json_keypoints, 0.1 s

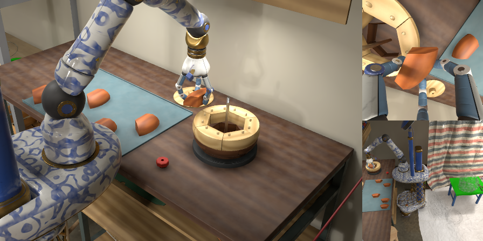R 530 -67 166, 0 1 -100, 4 100 1, 56, tips 0 -46 147, 27 17 145, -27 16 145. Base. Camera -484 -912 918, 63 56 -54, 67 -74 1
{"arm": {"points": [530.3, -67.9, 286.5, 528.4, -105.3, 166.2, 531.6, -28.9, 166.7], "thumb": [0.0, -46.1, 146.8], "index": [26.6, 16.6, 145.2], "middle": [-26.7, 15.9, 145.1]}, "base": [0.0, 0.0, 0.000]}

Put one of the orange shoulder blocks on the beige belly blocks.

{"arm": {"points": [543.0, -96.7, 292.6, 543.2, -127.2, 172.6, 543.4, -66.3, 172.6], "thumb": [0.0, -24.5, 142.2], "index": [23.4, 3.1, 142.2], "middle": [-22.2, 1.0, 141.1]}}
